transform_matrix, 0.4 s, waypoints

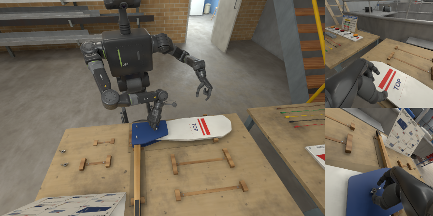R 370 67 80, 0 0 -100, 70 -71 0, 16, tips 15 25 124, 15 69 125, 6 44 74, -10 41 66, -21 39 59. L 327 411 214, 37 -46 -81, -77 -64 1, 32, tips 15 -14 124, 15 -79 125, 6 -44 75, -10 -41 66, -21 -39 60. Base. Camera 968 -92 863, -68 23 -70, 32 95 0
right matrix: 0.713 0.701 -0.002 0.370 0.701 -0.713 0.001 0.067 -0.001 -0.002 -1.000 0.080; gripper: 0.016; thumb: 0.015 0.025 0.124; index: 0.015 0.069 0.125; middle: 0.006 0.044 0.074; ring: -0.010 0.041 0.066; little: -0.021 0.039 0.059
left matrix: 0.520 -0.772 0.366 0.327 -0.620 -0.636 -0.460 0.411 0.588 0.012 -0.809 0.214; gripper: 0.032; thumb: 0.015 -0.014 0.124; index: 0.015 -0.079 0.125; middle: 0.006 -0.044 0.075; ring: -0.010 -0.041 0.066; little: -0.021 -0.039 0.060
base: 0.000 0.000 0.000

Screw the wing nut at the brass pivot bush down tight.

right matrix: 0.713 0.701 -0.002 0.370 0.701 -0.713 0.000 0.067 -0.001 -0.001 -1.000 0.091; gripper: 0.017; index: 0.015 0.070 0.125; middle: 0.006 0.044 0.073; ring: -0.010 0.040 0.066; little: -0.021 0.039 0.060
left matrix: 0.520 -0.771 0.367 0.327 -0.619 -0.636 -0.460 0.412 0.589 0.012 -0.808 0.214; thumb: 0.016 -0.014 0.124
